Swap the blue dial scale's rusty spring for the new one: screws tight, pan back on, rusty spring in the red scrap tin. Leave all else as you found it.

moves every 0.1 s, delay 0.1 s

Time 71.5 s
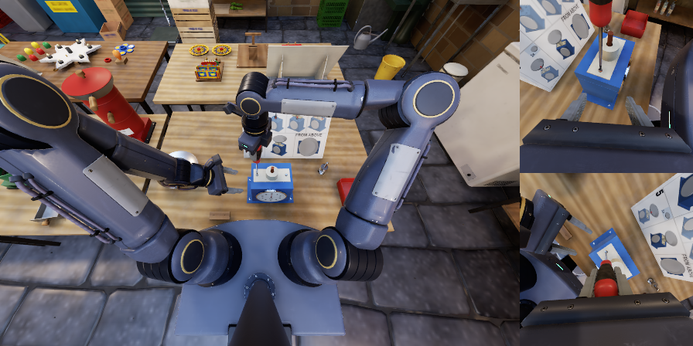C562 R497622332501600500566499575029e572555314 L479653322567572520529500404072e425537289 E500562

R500499499500558500500
R500499499501558500500
R500499499501559500500
R500499498500559500500
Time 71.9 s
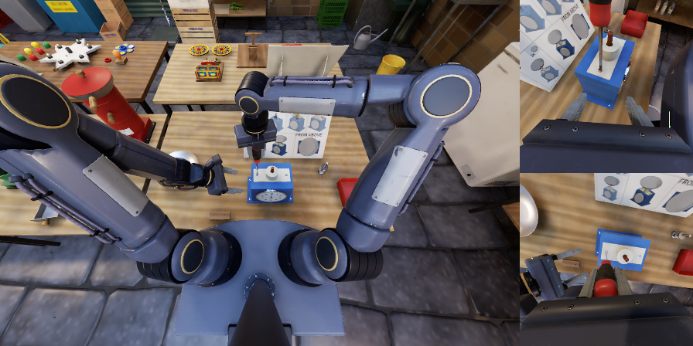C562 R497622332501600500600499502029e569548308 L479653322567572520529500404072e425537289 E500562

R501499499500558500500
R501499499500560500500
R500499499500559500500e494490489
R500500499500559500500
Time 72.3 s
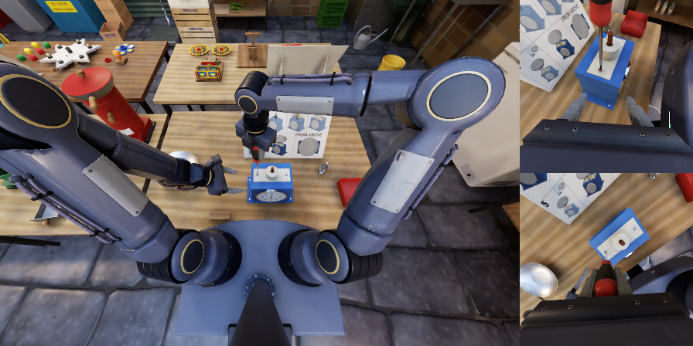C562 R497622332501600499568499427029e566543303 L479653322567572520529500404072e425537289 E500562

R500500499500559500500
R501499499500558500500
R500499499500559500500
R501499499500559500500
